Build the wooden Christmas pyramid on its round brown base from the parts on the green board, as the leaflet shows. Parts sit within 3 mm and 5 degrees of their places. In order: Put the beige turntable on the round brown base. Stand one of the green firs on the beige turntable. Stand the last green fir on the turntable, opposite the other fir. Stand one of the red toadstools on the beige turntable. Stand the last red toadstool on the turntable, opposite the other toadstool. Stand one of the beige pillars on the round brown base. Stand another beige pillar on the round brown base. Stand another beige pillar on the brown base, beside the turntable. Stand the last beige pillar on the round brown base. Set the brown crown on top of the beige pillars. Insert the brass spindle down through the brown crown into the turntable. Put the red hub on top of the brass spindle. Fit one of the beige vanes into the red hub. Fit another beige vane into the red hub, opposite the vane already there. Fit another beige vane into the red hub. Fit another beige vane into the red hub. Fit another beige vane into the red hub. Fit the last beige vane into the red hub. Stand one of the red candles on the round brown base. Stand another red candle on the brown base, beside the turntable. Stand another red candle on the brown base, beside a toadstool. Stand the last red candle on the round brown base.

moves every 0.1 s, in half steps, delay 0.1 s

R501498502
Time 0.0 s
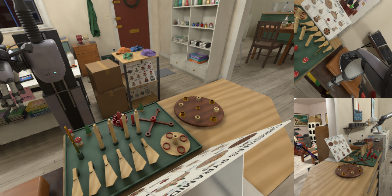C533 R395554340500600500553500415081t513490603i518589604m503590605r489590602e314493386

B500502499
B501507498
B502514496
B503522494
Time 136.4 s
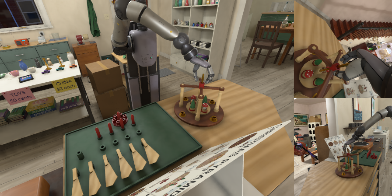C533 R558577398502599487592493461038t512514604i518564605m503566605r489563602e473500435

Ri500502500
Rr500502500
hold
R501496502
R499482504
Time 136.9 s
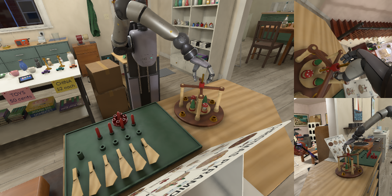C533 R558577398502599487592493461041t512512604i518566605m503566605r489567602e473500435

R498464507
R498452507
R494450506
R480448502
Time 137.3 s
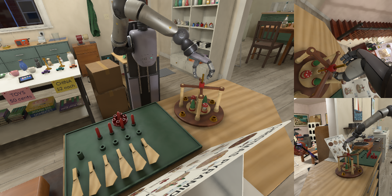C533 R557570399502599487592493461041t512512604i518566605m503566605r489567602e470498435

R459444496
R428438489504500501500
R397438479507500502500e384500483
R374452470509500501500
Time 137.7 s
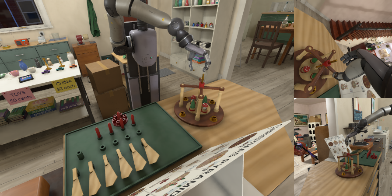C533 R547560397502599489592494460041t512512604i518566605m503566605r489567602e457496434

R359476462509498503500
R354510459511498503500
R354540459511496503500
R357564462509492503500e379570487
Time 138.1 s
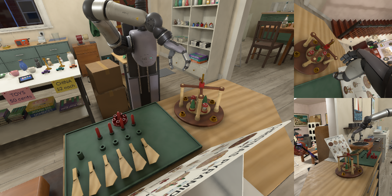C533 R522559390502600495592497461041t512512604i518566605m503566605r489567602e433502432

R362578467507490504500e386580491
R366586472506486505500
R370592477505486503500
R369594481502484501500
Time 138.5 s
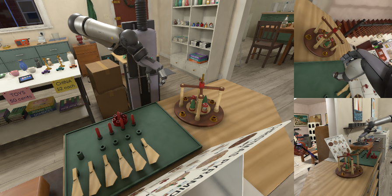C533 R497574385500600499595499468041t512512604i518566605m503566605r489567602e414516431

R370594485502484501500
R369592490501484502500
R370588493501488502500
R379578495
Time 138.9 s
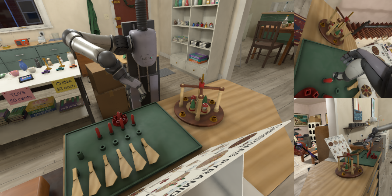C533 R474590382501600500597499477041t512512604i518566605m503566605r489567602e400530437

R393568499501496502500
R416552500
R440538502
R463526501
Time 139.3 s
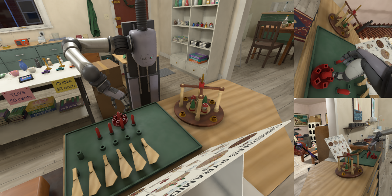C533 R458600382500600500598500478041t512512604i518566605m503566605r489567602e393539443

R477516501
R490508501
hold
hold
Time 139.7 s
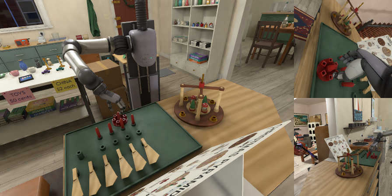C533 R455603382500600500598500478041t512512604i518566605m503566605r489567602e392540444

hold
hold
hold
R504498499
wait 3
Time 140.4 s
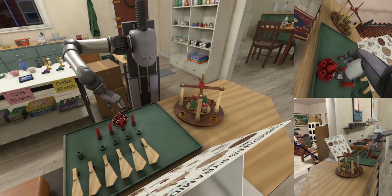C533 R455603382500600500598500478041t512512604i518566605m503566605r489567602e393540444

hold
R503512503t500505500i500495500m500495500r500495500
R503524503
R501534504t500505500i500495500m500495500r500495500
R501534502t500504500i500495500m500495500r500495500
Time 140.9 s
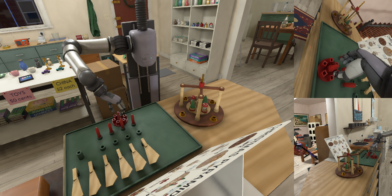C533 R455606382500600500598500478032t512517604i518562605m503562605r489562602e393540443

R501526502t500504500i500495500m500495500r500495500
R502518501t500504500i500495500m500495500r500495500
R502508501t500504500i500495500m500495500r500495500
Rt500504500i500495500m500495500r500495500
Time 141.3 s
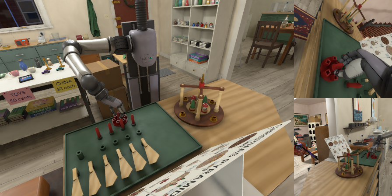C533 R455610382500600500598500478022t512521605i518556605m503556605r489556602e393541442

Rt500505500i500495500m500495500r500495500
Rt500505500i500494500m500495500r500495500
Rt500505500i500494500m500495500r500495500
Rt500499500i500499500m500495500r500495500
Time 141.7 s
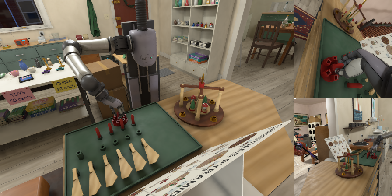C533 R455610382500600500598500478014t512524605i518552606m503550605r489550602e393541442

Rt500499500m500495500r500494500
R501498502m500495500r500494500
R501486502t500503499i500498499m500499500
R502470501t501508498i500494498m500500499
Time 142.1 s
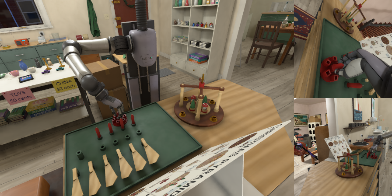C533 R455610382500600500598500478013t512523605i518551606m503546606r489544602e393541443

R510460505t501510498m500500499
R520456511t501506499e493502511
R537448520i499495499e496496507
R556436527
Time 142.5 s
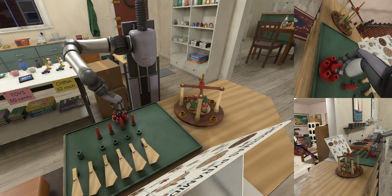C533 R458603384500600500598500478011t512525605i518551606m503546605r489543602e392540444

R579416532
R595400536
R606390532499500498500
R609386527
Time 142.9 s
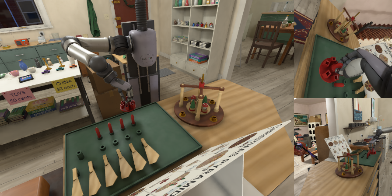C533 R473587389500600500598500478011t512525605i518551606m503546605r489543602e396533442

R612386516501502498500
R615388507
R623394498501502498500
R630404494e598432458
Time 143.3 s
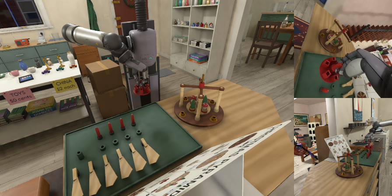C533 R492567391500600500597500477011t512525605i518551606m503546605r489543602e408518435

R639420491e608444457
R646438493
R654456499499500496500t501507498i500494498m500499499
R657470508t501508498i500493498
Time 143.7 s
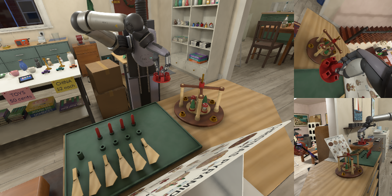C533 R517555389501600501597499477010t512525605i518551606m503546605r489543602e429508428

R658484519
R654494524499502498500t502509498i499492498m500499500
R640504528i499492497
R619508526e604506498
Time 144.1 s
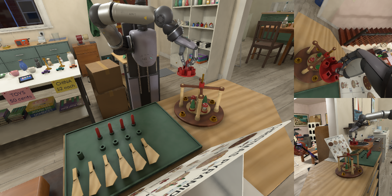C533 R544554393502600501597499477009t512526605i518551606m503545605r489543602e452505426

R591510523
R564510518499500498500
R540510513t502507498i499493498
R524508509t502506498i499494498
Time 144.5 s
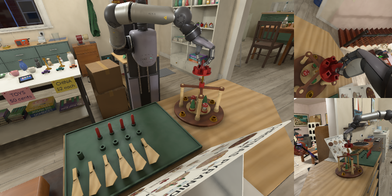C533 R557555396502600501597498477009t512526605i518551606m503545605r489543602e464507426

hold
R505502503
hold
hold
hold
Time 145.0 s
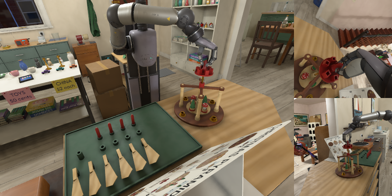C533 R559556397503600501597498477010t512525604i517551606m503545604r489543602e465507426

hold
R499498502
hold
hold
R499500502
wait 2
R500498500501504498500
R499498498503510497500
R499502498t500506499
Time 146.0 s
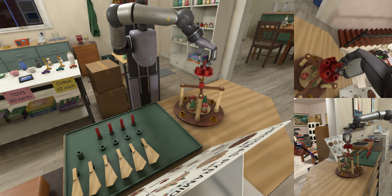C533 R558556396503600501597497475010t512525604i517551606m503545604r489543602e465506426

R500508500501506498500
R501514502
R500518500
R498520501
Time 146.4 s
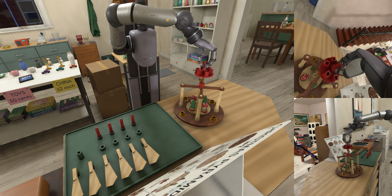C533 R558558396505600502596496472010t512525605i517551606m503545605r489543602e464506426

R501522502
R501520502
R501516502
R501508502
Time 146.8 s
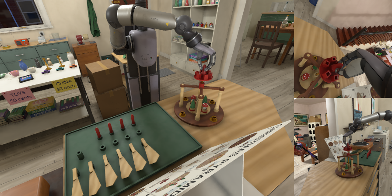C533 R558562396505600502596496472010t512525605i517551606m503545605r489543602e465507425

hold
hold
Rt501503499i500497499
Rt501500500i500499500
Rt500498500i500502500m500502500r500502500
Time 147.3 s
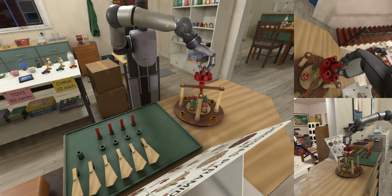C533 R558563396505600502596496472010t512525605i517551606m503545604r489543602e465507425

Rt500497500i500503500m500503500r500503500
Rt500496500i500504500m500505500r500505500
Rt500493500i500507500m500512501r500507499
Ri500508500m500513501r500516500
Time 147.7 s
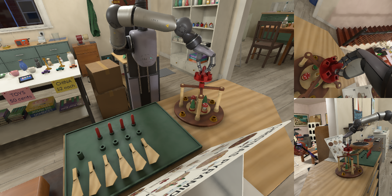C533 R558563396505600502596496472018t512521605i518554606m503549604r489546602e465507425

Rt501497500
Rm500505500
hold
hold
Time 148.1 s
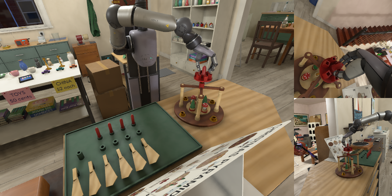C533 R558563396505600502596496472031t512517605i518561606m503561605r489561602e465507425

hold
R501490502
R499474502
R496462501
R494458500
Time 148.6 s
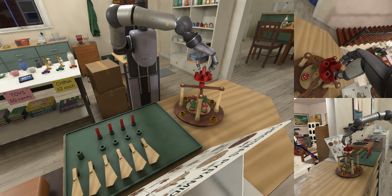C533 R558559396505600502596496472031t512517605i518561606m503561605r489561602e464506426

R480458498
R460454493
R429458486
R398468475e409496496
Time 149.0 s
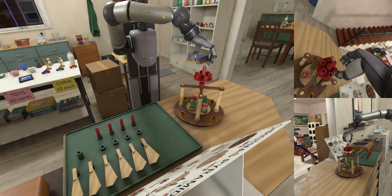C533 R552552395505600502596496472031t512517605i518561606m503561605r489561602e458504427

R376492465e393510491
R367520455
R368552450
R376578450
